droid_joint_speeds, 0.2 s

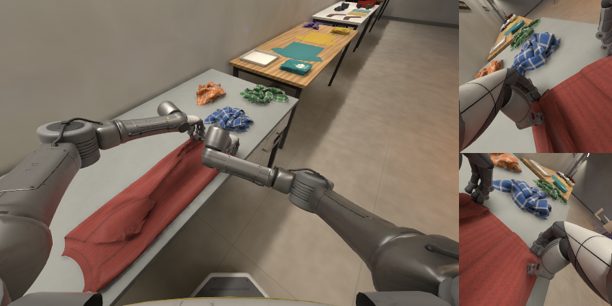R joints 48 10 -61 81 9 -97 94, 672 9 824, 1 0 -100, 88 -47 0, 26, tips 15 29 134, 25 71 136, 7 70 136, -11 72 132. L joints 65 39 -81 69 72 -32 15, 799 168 820, 0 0 -100, -81 58 0, 32, tips 14 -25 134, 25 -74 135, 6 -73 135, -11 -73 131. Torso joints 749. Base. Head 0 49. Camera 135 1 1445, 66 0 -75, 0 -100 0

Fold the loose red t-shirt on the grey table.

[-0.02, -0.01, -0.01, 0.02, -0.02, -0.02, 0.01, 0.84, 0.002, 0.011, 0.000, 0.000, -0.017, 0.000, 0.000, -0.018, 0.000, 0.000, -0.020, 0.000, -0.02, 0.03, 0.00, 0.04, -0.03, 0.01, 0.03, 0.74, -0.003, -0.008, 0.000, 0.000, 0.011, 0.000, 0.000, 0.011, 0.000, 0.000, 0.014, 0.000, 0.000, 0.000, 0.000, 0.00, 0.00, 0.00]
